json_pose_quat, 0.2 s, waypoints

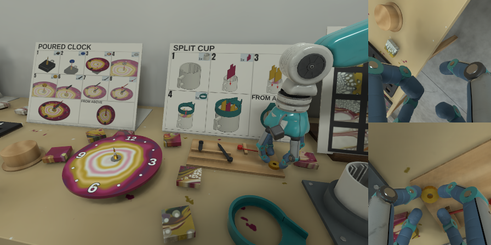R 314 -421 886, -1 0 -100, 89 -46 -1, 34, tips 0 -23 123, 23 0 123, 0 24 123, -23 0 123. L 481 203 1005, 50 -9 -86, -74 -57 -36, 32, tips 0 26 122, 19 0 91, 0 -20 123, -19 0 91. Base. Head -34 27. Camera 153 -51 1151, 74 -49 -45, -55 -83 0
{"right": {"position": [0.314, -0.421, 0.886], "rotation": [0.001, -0.855, -0.518, 0.005], "gripper": 0.034, "thumb": [0.000, -0.023, 0.123], "index": [0.023, 0.000, 0.123], "middle": [0.000, 0.024, 0.123], "ring": [-0.023, 0.000, 0.123]}, "left": {"position": [0.481, 0.203, 1.005], "rotation": [0.080, -0.851, 0.456, -0.248], "gripper": 0.032, "thumb": [0.000, 0.026, 0.122], "index": [0.019, 0.000, 0.091], "middle": [0.000, -0.020, 0.123], "ring": [-0.019, 0.000, 0.091]}, "base": [0.000, 0.000, 0.000], "head": [-0.585, 0.471]}

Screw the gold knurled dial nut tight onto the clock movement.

{"right": {"position": [0.314, -0.421, 0.871], "rotation": [0.000, -0.855, -0.518, 0.005], "index": [0.024, 0.000, 0.123], "middle": [0.000, 0.023, 0.123]}, "left": {"position": [0.480, 0.203, 1.006], "rotation": [0.076, -0.853, 0.452, -0.249], "gripper": 0.031, "thumb": [0.000, 0.025, 0.122], "index": [0.019, 0.000, 0.092], "middle": [0.000, -0.020, 0.122], "ring": [-0.019, 0.000, 0.092]}, "base": [0.000, 0.000, 0.001], "head": [-0.584, 0.471]}
